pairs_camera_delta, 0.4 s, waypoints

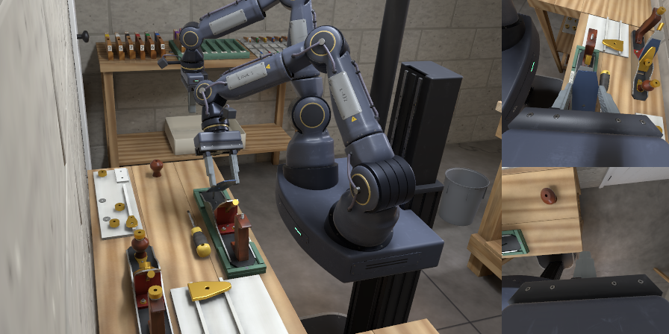R -181 -180 1555, -6 88 47, -30 -46 83, 0. L -65 34 1240, 17 96 -21, -91 7 -41, 49. Base. Camera 1612, 6 -88 -47

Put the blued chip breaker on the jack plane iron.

R: position x=+0 y=+0 z=-1 grip=+1 | L: position x=+0 y=+30 z=+25 rotation rx=-2.0 ry=+6.8 rz=-2.4 grip=-10 | base forward=+0 left=+0 turn_left=+0.0
